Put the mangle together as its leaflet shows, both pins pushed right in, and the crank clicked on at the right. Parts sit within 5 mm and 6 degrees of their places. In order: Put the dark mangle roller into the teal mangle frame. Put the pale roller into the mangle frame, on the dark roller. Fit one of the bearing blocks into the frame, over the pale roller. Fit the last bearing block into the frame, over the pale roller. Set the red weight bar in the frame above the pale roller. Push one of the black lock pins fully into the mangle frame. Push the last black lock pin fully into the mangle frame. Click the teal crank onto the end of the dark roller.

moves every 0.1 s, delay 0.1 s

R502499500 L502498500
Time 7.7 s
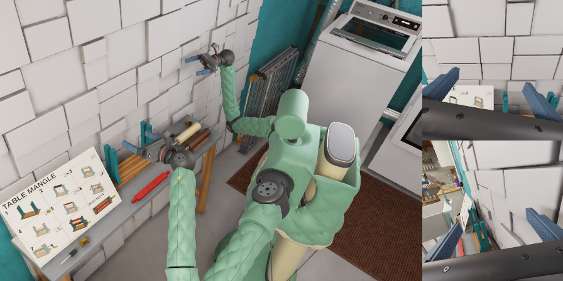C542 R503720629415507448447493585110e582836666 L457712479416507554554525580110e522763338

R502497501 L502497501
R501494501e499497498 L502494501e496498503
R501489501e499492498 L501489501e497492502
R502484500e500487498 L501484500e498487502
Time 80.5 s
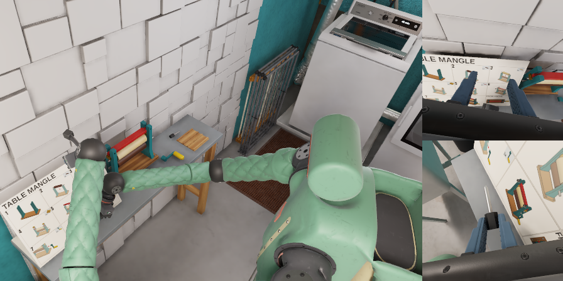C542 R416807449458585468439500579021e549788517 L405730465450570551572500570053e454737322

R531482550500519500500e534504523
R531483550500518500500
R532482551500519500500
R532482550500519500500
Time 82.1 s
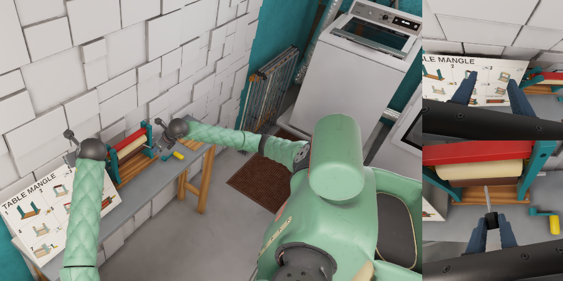C542 R470778537452585523543500590021e609777556 L405730465450570551572500570053e454737322

R518488535500512500500
R509491528501509500500
R501494518501505500500
R496496510500503500500
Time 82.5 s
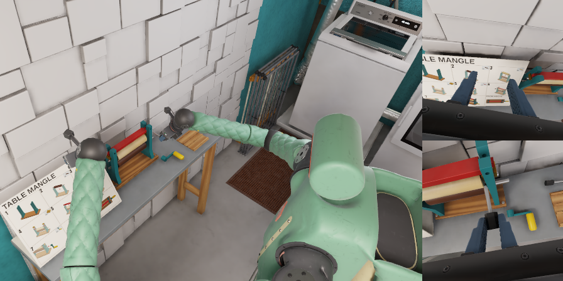C542 R477774551456585530557500582021e616772560 L405730465450570551572500570053e454737322

R497497503500501500500
hold
R501498499
hold
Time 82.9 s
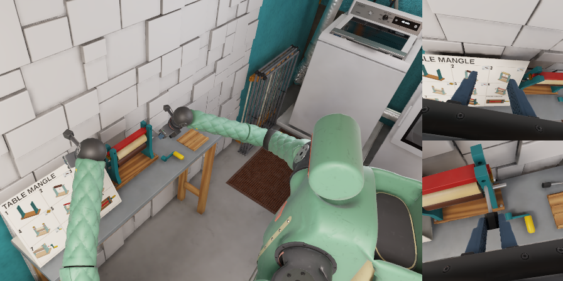C542 R475774553457585531558500581021e615771560 L405730465450570551572500570053e454737322

hold
hold
R500498497
R500498496
hold
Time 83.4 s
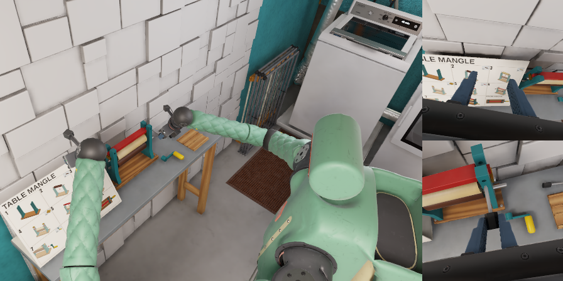C542 R475774553457585531558500581021e615772560 L405730465450570551572500570053e454737322

hold
hold
R498498502
R495498504500499500500
R493498504
